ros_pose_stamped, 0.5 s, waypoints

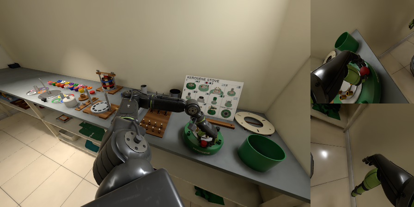R 224 -324 511, -10 -20 -97, 99 7 -12, 96, tips 15 -12 123, 21 106 124, 4 106 125, -13 107 122, -28 104 102. L 431 283 949, 1 0 -100, -68 74 -1, 24, tips 14 -25 124, 24 -64 125, 6 -65 125, -10 -43 56, -22 -42 51. Base. Head 66 35. Camera 55 83 1437, 33 75 -57, 92 -40 0
right_pose: {position: {x: 0.2238, y: -0.3245, z: 0.5112}, orientation: {x: 0.672, y: 0.732, z: -0.109, w: 0.031}}
right_gripper: {position: 0.0960}
right_thumb: {thumb_x: 0.0150, thumb_y: -0.0121, thumb_z: 0.1231}
right_index: {index_x: 0.0211, index_y: 0.1057, index_z: 0.1242}
right_middle: {middle_x: 0.0040, middle_y: 0.1064, middle_z: 0.1253}
right_ring: {ring_x: -0.0125, ring_y: 0.1067, ring_z: 0.1216}
right_little: {little_x: -0.0282, little_y: 0.1044, little_z: 0.1022}
left_pose: {position: {x: 0.4309, y: 0.2828, z: 0.9487}, orientation: {x: -0.363, y: 0.932, z: -0.003, w: 0.003}}
left_gripper: {position: 0.0243}
left_thumb: {thumb_x: 0.0144, thumb_y: -0.0251, thumb_z: 0.1243}
left_index: {index_x: 0.0237, index_y: -0.0638, index_z: 0.1247}
left_middle: {middle_x: 0.0063, middle_y: -0.0652, middle_z: 0.1250}
left_ring: {ring_x: -0.0101, ring_y: -0.0433, ring_z: 0.0556}
left_little: {little_x: -0.0219, little_y: -0.0417, little_z: 0.0509}
base: {forward: 0.0000, left: 0.0000, turn_left: 0.000}
head: {pan: 1.157, tilt: 0.610}

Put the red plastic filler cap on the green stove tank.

right_pose: {position: {x: 0.2238, y: -0.3246, z: 0.5110}, orientation: {x: 0.672, y: 0.732, z: -0.109, w: 0.031}}
right_thumb: {thumb_x: 0.0149, thumb_y: -0.0120, thumb_z: 0.1231}
right_index: {index_x: 0.0211, index_y: 0.1056, index_z: 0.1243}
right_ring: {ring_x: -0.0126, ring_y: 0.1067, ring_z: 0.1216}
left_pose: {position: {x: 0.4291, y: 0.2802, z: 0.9487}, orientation: {x: 0.082, y: 0.997, z: -0.009, w: 0.006}}
left_gripper: {position: 0.0091}
left_thumb: {thumb_x: 0.0164, thumb_y: -0.0452, thumb_z: 0.1193}
left_index: {index_x: 0.0225, index_y: -0.0563, index_z: 0.1222}
left_middle: {middle_x: 0.0063, middle_y: -0.0562, middle_z: 0.1220}
left_ring: {ring_x: -0.0100, ring_y: -0.0429, ring_z: 0.0556}
left_little: {little_x: -0.0215, little_y: -0.0416, little_z: 0.0509}
base: {forward: 0.0001, left: -0.0001, turn_left: 0.000}
